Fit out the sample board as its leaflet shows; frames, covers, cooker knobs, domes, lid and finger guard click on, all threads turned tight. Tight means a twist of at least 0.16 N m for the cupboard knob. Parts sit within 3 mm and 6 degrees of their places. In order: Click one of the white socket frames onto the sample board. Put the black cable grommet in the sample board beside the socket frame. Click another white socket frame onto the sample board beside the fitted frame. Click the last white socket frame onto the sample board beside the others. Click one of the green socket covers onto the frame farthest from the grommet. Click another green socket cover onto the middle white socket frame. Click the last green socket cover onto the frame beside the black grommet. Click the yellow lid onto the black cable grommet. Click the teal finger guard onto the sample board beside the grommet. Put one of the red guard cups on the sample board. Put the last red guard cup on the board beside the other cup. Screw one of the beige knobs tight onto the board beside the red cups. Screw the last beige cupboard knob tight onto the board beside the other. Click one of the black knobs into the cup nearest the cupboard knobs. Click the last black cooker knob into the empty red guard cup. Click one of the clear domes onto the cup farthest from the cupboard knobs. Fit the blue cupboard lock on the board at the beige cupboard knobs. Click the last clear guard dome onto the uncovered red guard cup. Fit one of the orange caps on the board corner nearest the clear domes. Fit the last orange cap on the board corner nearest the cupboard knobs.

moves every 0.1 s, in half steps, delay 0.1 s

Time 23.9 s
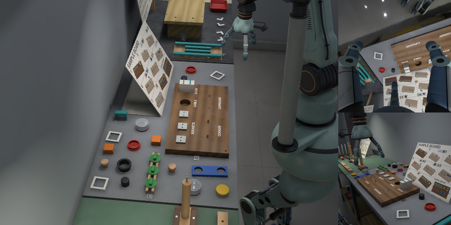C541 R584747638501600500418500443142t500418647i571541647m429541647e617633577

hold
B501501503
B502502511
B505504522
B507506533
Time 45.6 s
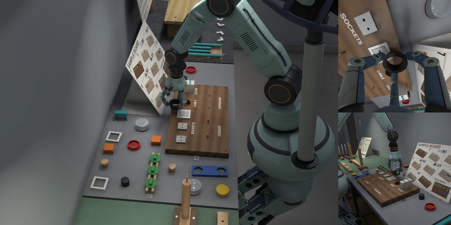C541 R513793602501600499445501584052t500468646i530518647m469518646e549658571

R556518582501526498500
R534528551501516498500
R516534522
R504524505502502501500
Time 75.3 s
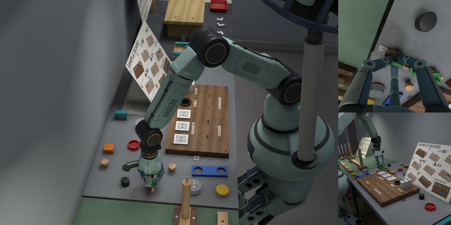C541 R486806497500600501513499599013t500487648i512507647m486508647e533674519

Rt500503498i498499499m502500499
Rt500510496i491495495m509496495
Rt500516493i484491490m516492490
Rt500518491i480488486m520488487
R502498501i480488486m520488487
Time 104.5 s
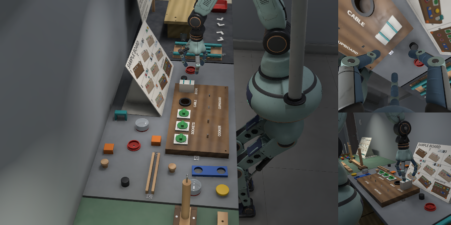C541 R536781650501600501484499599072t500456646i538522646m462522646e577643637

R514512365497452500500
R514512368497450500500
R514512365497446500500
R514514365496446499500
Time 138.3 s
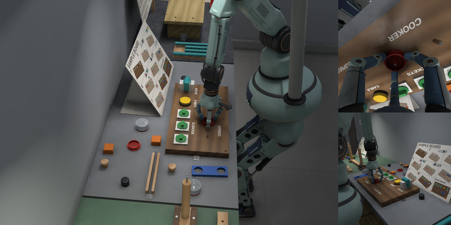C541 R547804583500600500408500461047t500470646i529516646m472516646e562657601

R484458495t500486500m490506500
R446458479498508499500t500491500i506504500m493504500
R404466465500516500500
R380482457500520500500
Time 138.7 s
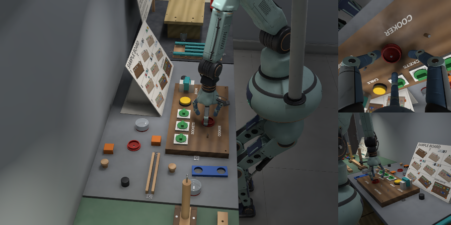C541 R542797581501600500407501464070t500457646i538522646m463521646e565654604

R372496454500522500500
R374502455500526500500
R374504455500526503500
R371504455500526503500
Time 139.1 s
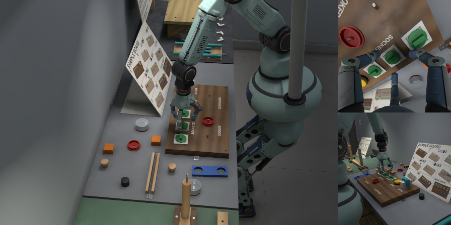C541 R515795572502600501402502480071t500456646i538522646m463522646e556662601

R371504455499526502500
R371504455499526502500
R375508456500524503500
R387520460500520503500
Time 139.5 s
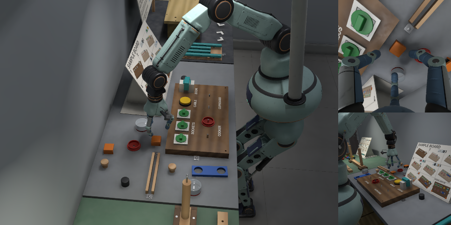C541 R490796563502600501400502497071t500456646i538522646m463522646e544679596

R405530466499516504500
R440538477499510504500
R474538491
R493526500
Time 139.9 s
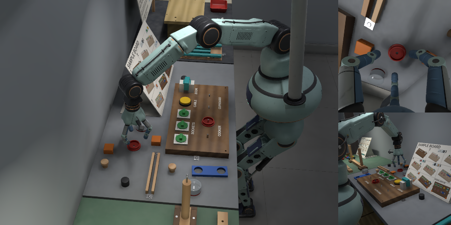C541 R467802554501600501401501512071t500456646i538522646m463522646e536702591

R497512500
hold
hold
hold
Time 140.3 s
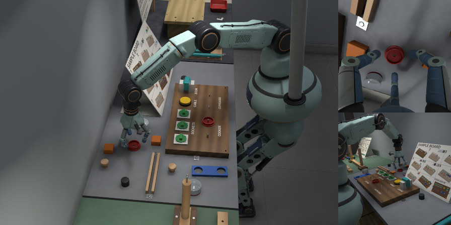C541 R466805554500600501401500512071t500456646i538522646m463522646e535705590

R500518500t500505500i496497500m504498500
R500534500
R500534500
R500522500t500505500i496498500m503498500
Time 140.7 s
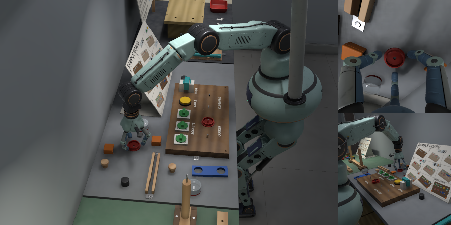C541 R466810554500600501401500512064t500460646i535520646m466520646e535707590

R500512500i496498500m503498500
Rt500504500i496498500m503498500
Rt500504500i496498500m503498500
Rt500504500i496498500m503498500
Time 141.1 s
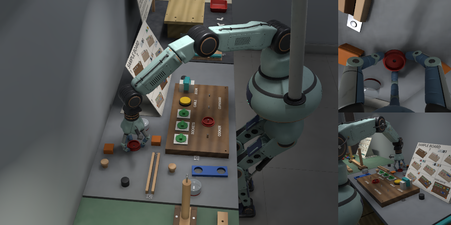C541 R466812554500600501401500512055t500465646i531518646m469518646e534710590

Rt500504500i496498500m503498500
Rt500504500i496498500m503498500
Rt500504500i496498500m503498500
Rt500501500i498499500m501499500
Rt500505498i493496497m507496498
Rt500509497i488492495m512493496
